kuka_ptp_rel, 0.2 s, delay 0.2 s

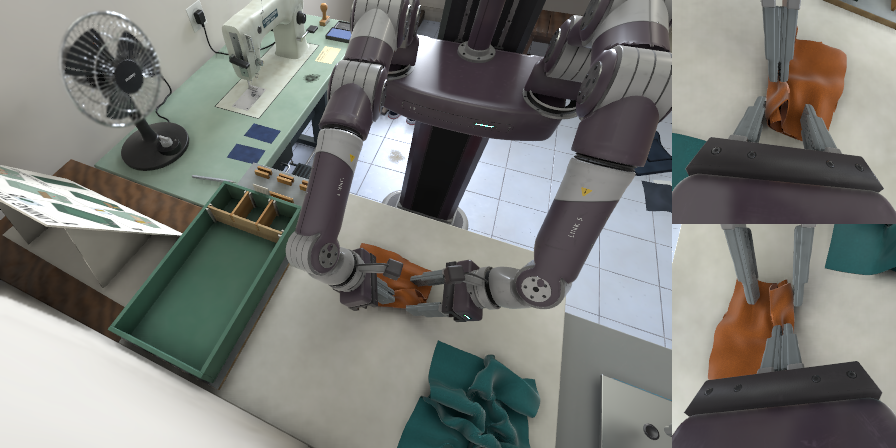R joints -6 66 26 26 -146 -75 -118, 570 -10 34, -21 52 -83, 93 37 -1, 3. L joints 2 44 40 60 -117 -52 -131, 545 46 31, 10 -70 -70, -99 -15 1, 51. Torso joints 706. Base. Camera 814 15 657, -49 -25 -84, -39 92 -4

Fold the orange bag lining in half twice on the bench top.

R: PTP_REL {A1 0.00, A2 0.09, A3 -0.07, A4 -0.05, A5 -0.01, A6 -0.04, A7 0.02}
R: GRIP(2.2)
L: PTP_REL {A1 -0.07, A2 1.51, A3 -1.33, A4 -1.27, A5 -1.11, A6 -0.70, A7 1.51}
L: GRIP(19.4)
